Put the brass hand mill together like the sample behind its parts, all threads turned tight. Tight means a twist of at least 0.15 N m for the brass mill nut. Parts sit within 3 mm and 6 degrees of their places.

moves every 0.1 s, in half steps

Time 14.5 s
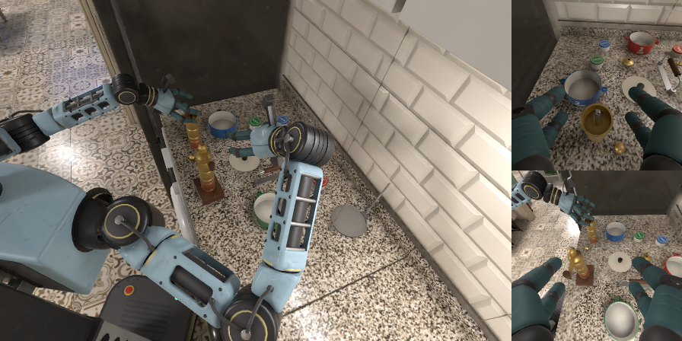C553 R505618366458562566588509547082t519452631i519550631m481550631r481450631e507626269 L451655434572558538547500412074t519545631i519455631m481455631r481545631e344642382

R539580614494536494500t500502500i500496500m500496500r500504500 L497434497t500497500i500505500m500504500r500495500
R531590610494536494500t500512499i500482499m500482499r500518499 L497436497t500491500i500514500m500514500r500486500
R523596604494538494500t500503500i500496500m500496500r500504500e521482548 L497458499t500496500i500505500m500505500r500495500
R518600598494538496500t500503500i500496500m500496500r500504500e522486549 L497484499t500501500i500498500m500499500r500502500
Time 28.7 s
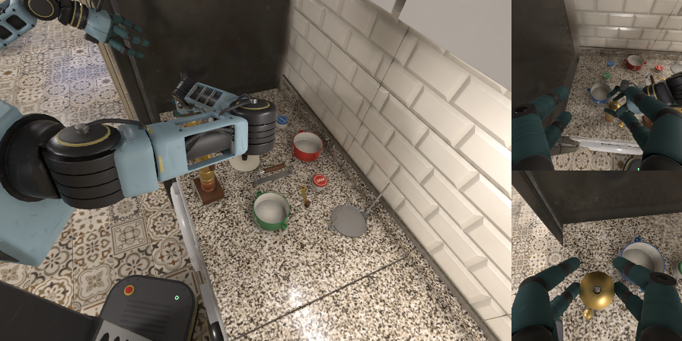C553 R449658436481577561595500530039t519472631i519528631m481529631r481472631e503590344 L421600438572558538547500412067t519542631i519458631m481458631r481542631e319597382

Rt500486500i500514500m500490497r500508498
Rt500479500i500521500m500501500r500498501
Rm500505500r500494501 L499498496
Rm500508501r500491501
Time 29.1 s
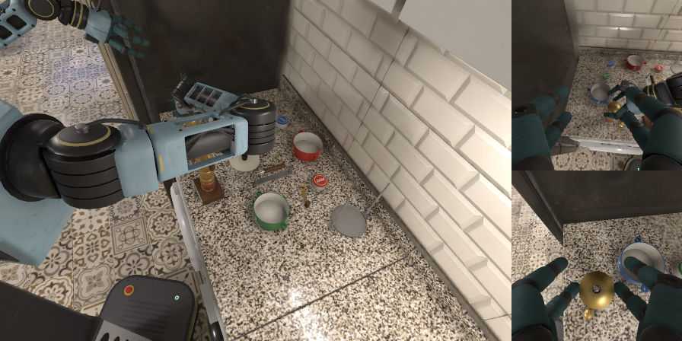C553 R449658436481577561595500530074t519454632i519544631m481531631r481469632e503590344 L421600438572558538547500412067t519542631i519458631m481458631r481542631e319597382

Rm500511500r500488500
Rm500514500r500486500
Rm500513500r500488499
hold
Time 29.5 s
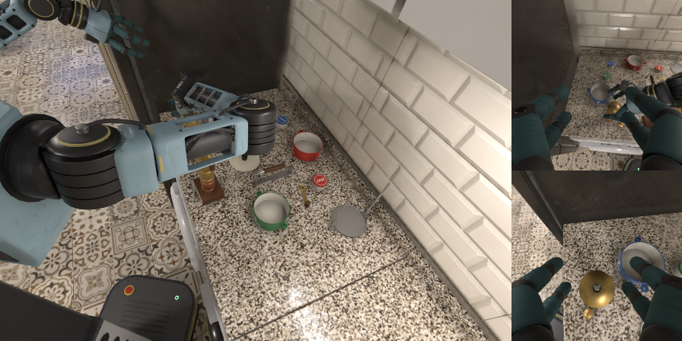C553 R449658436481577561595500530081t519451631i519548631m481544632r481456632e503590344 L421600438572558538547500412067t519542631i519458631m481458631r481542631e319597382

Rr500495499
hold
hold
R499490498m500501499e499490504
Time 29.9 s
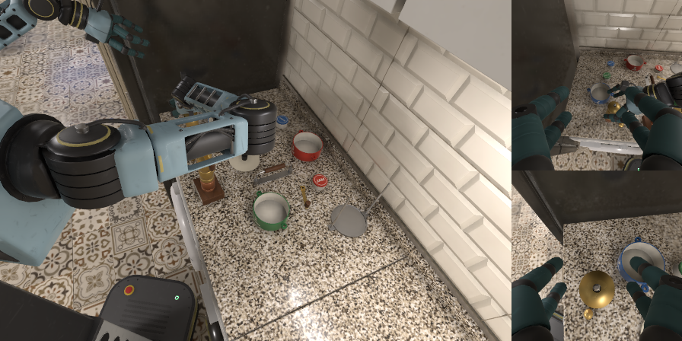C553 R449658436481577561595500530081t519451631i519548631m481548632r481451631e503590344 L421600438572558538547500412067t519542631i519458631m481458631r481542631e319597382

R499482498
R499466496
R502456493500502500500t500505500i500494500m500495500r500506500
R521454482497512503500t500512500i500488500m500488500r500512500
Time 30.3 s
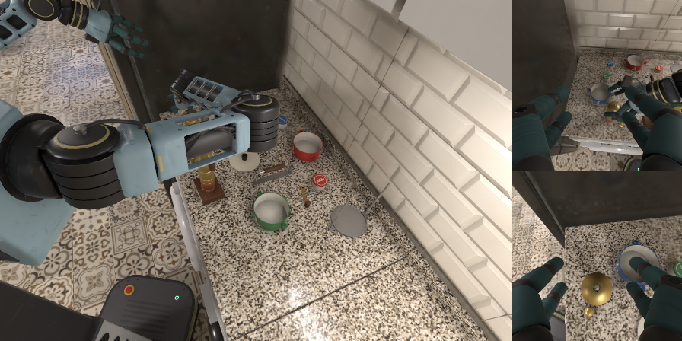C553 R449652435481577561596500529077t519454631i519546631m481547631r481453631e504587344 L421600438572558538547500412067t519542631i519458631m481458631r481542631e319597382

R547462464491524505500i500488500m500487500r500512500
R578474444488538509500t500511500i500488500m500488500r500512500
R599484428484548510500t500512500i500488500m500488500r500512500
R615496418483554512500t500512500i500488500m500488500r500512500
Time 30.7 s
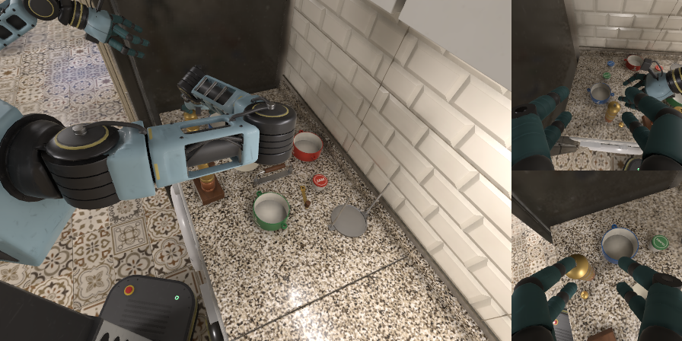C553 R464648426491580559600506506048t519469631i519532631m481532631r481467631e510584334 L421600438572558538547500412067t519542631i519458631m481458631r481542631e319597382

R620504414481558513500t500504499i500494499m500494499r500506499
R623514415479558514500t500512497i500480495m500480495r500520495
R623522415479560512500t500504499i500494499m500495499r500505499
R623528415479560512500t500512497i500484496m500484496r500516496
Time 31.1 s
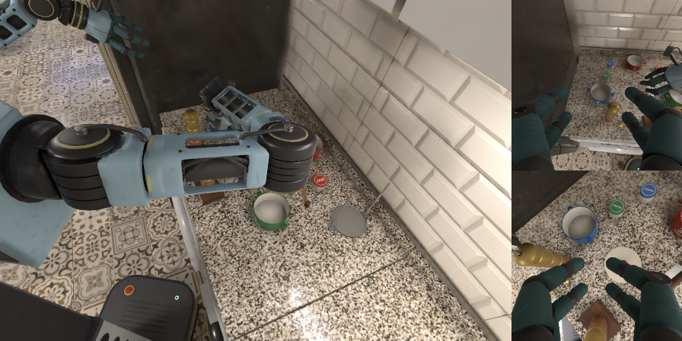C553 R486651411504586550594513470025t519478630i519519629m481519629r481480629e516581319 L421600438572558538547500412067t519542631i519458631m481458631r481542631e319597382

R620530414481560511500t500497501i500506502m500506502r500494502
R620536414481560511500r500494502
R620540414481560511500
R619546417479560514500t500497501
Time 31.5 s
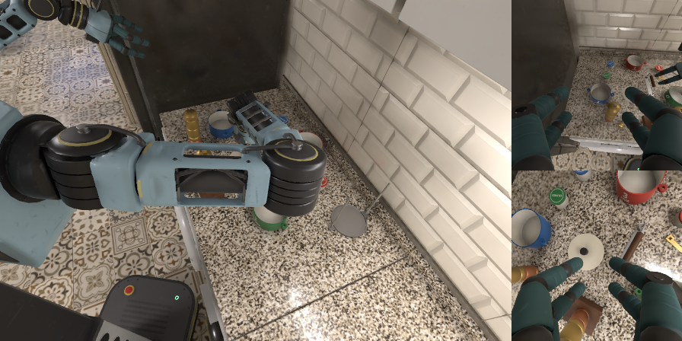C553 R508657396513592537576515437032t519476630i519524631m481524631r481476631e518579307 L421600438572558538547500412067t519542631i519458631m481458631r481542631e319597382

R616550420479558514500
R612556421481558513500
R613560423481558511500
R609566425481560511500
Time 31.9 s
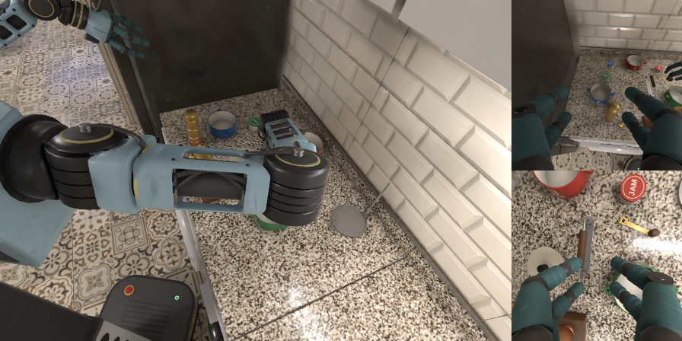C553 R529668382515597520547511413034t519475631i519525631m481525631r481475631e518578303 L421600438572558538547500412067t519542631i519458631m481458631r481542631e319597382

R605572426481558511500
R595574434483554511500
R583570442484548508500
R563560456488540507500e495524546
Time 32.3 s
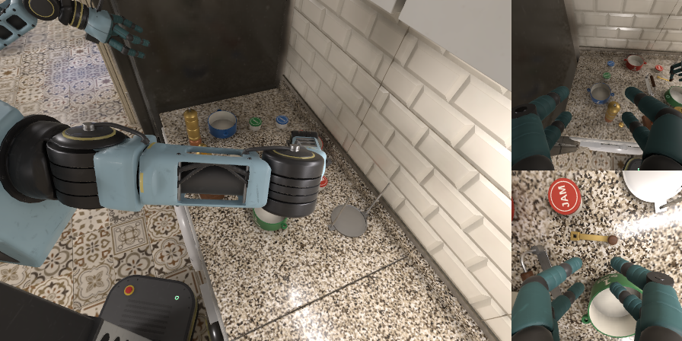C553 R546681371512599505516503401034t519475631i519525631m481525631r481475631e517582308 L421600438572558538547500412067t519542631i519458631m481458631r481542631e319597382

R543548467491530503500
R524526483494518502500
R509510490
hold
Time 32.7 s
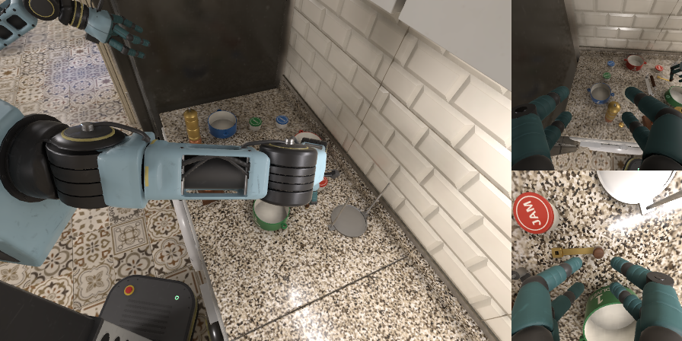C553 R550686368510600500505500400034t519475631i519525631m481525631r481475631e517585313 L421600438572558538547500412067t519542631i519458631m481458631r481542631e319597382

hold
hold
R499510498502496499500
R501524496
R500540494499494498500
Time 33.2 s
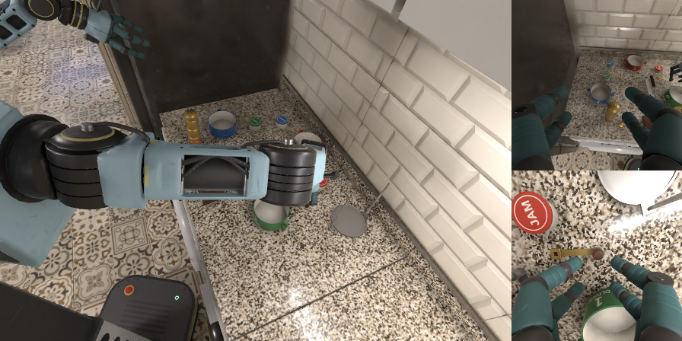C553 R551688367510599501507500400034t519475631i519525631m481525631r481475631e516585314 L421600438572558538547500412067t519542631i519458631m481458631r481542631e319597382

R500548494499494498500
R501544496
R499536496
R497520497
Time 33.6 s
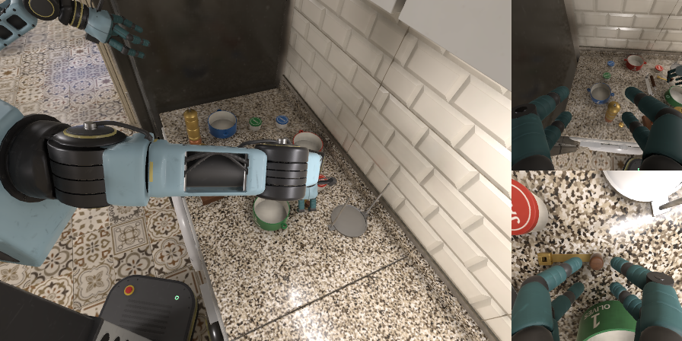C553 R551696367511599501509500400034t519475631i519525631m481525631r481475631e515590318 L421600438572558538547500412067t519542631i519458631m481458631r481542631e319597382

R497508497
hold
Rt500506500i500495500m500495500r500505500
Rt500512500i500489500m500489500r500511500
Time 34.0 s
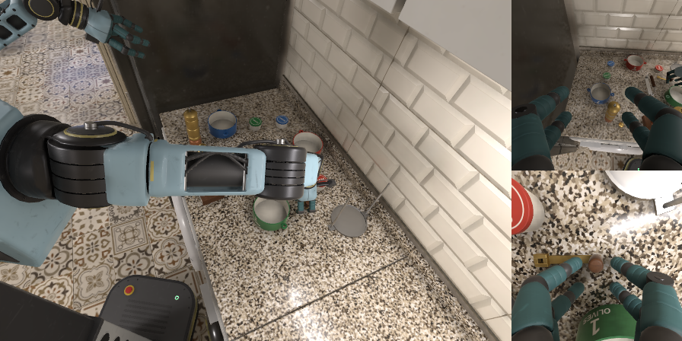C553 R551698367511599501509500400032t519476631i519524631m481524631r481476631e515591318 L421600438572558538547500412067t519542631i519458631m481458631r481542631e319597382

Ri500489500m500489500r500511500
Rt500506498i500490497m500490497r500510497
Rt500515493i500476489m500477489r500524489
Rt500517492i500473486m500475487r500525487
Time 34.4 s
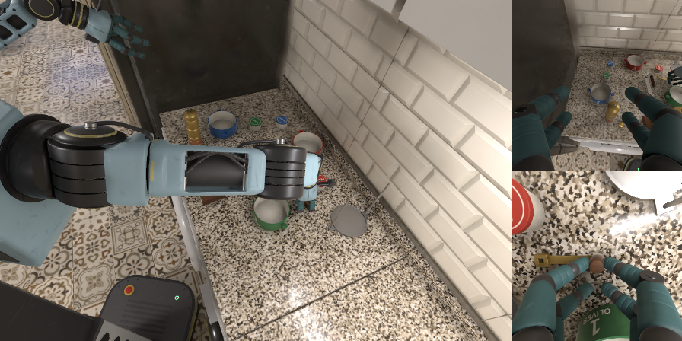C553 R551698367511599501509500400013t519485630i519514630m481510628r481490628e515591318 L421600438572558538547500412067t519542631i519458631m481458631r481542631e319597382

Rt500519491i500473485m500477487r500523487
Rt500519491i500472484
Ri500473485m500482490r500518490
Rt500517492i500473486m500483491r500517490
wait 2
R496480499500492500500i500475487m500484491r500516491
